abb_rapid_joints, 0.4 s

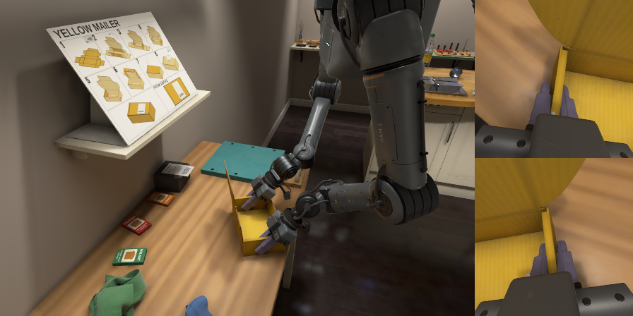R joints -6 21 -70 81 37 -26 27, 291 -50 848, 66 20 -73, 30 -95 2, 13. L joints -19 16 -63 80 62 -27 36, 223 148 847, 65 21 -73, 31 -95 0, 14. Torso joints 766. Base. Camera 195 824 1569, 12 -85 -51, -99 -14 0
T_ROB_R: MoveAbsJ [-6.2,21.2,-70.0,81.3,37.0,-25.7,27.0], vmax, fine, tool0;
T_ROB_R: g_MoveTo 13.1;
T_ROB_L: MoveAbsJ [-19.1,16.2,-62.8,80.0,62.3,-27.1,35.6], vmax, fine, tool0;
T_ROB_L: g_MoveTo 13.6;
Set_torso [765.6];
Set_base [0.0,0.0,0.0];

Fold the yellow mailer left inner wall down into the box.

T_ROB_R: MoveAbsJ [-6.3,21.2,-69.9,81.5,37.1,-25.7,26.8], vmax, fine, tool0;
T_ROB_R: g_MoveTo 3.6;
T_ROB_L: MoveAbsJ [-19.2,16.2,-62.7,80.3,62.4,-27.1,35.4], vmax, fine, tool0;
T_ROB_L: g_MoveTo 9.8;
Set_base [0.1,0.1,0.0];
